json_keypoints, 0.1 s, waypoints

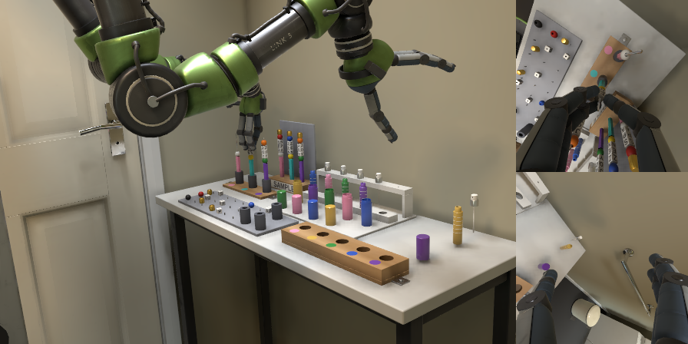R 578 -348 300, 78 -24 -58, 47 -39 79, 126, tips 0 -75 146, 12 74 147, -12 74 147. L 658 293 135, -8 4 -100, 89 46 -5, 3, tips 0 10 145, 12 -12 148, -12 -7 147. Base. Camera -174 -952 416, 55 80 -24, 81 -58 -7
{"right": {"points": [484.4, -320.1, 368.9, 544.2, -319.9, 241.8, 612.4, -376.8, 357.7], "thumb": [0.0, -74.9, 145.6], "index": [11.5, 73.7, 146.7], "middle": [-11.5, 73.7, 146.7]}, "left": {"points": [667.2, 287.4, 254.0, 667.8, 297.8, 133.9, 647.5, 287.4, 135.1], "thumb": [0.0, 10.3, 145.5], "index": [11.5, -11.8, 147.6], "middle": [-11.5, -7.4, 147.0]}, "base": [0.0, 0.0, 0.000]}

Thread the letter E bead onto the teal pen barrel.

{"right": {"points": [484.3, -320.8, 368.7, 544.1, -320.5, 241.6, 612.3, -377.5, 357.6], "index": [11.5, 73.6, 146.8], "middle": [-11.5, 73.6, 146.8]}, "left": {"points": [667.0, 287.9, 253.7, 666.3, 297.8, 133.6, 648.5, 288.6, 134.7], "thumb": [0.0, 7.3, 144.5], "index": [11.5, -5.8, 145.6], "middle": [-11.5, -6.5, 146.2]}, "base": [0.0, -0.3, 0.000]}
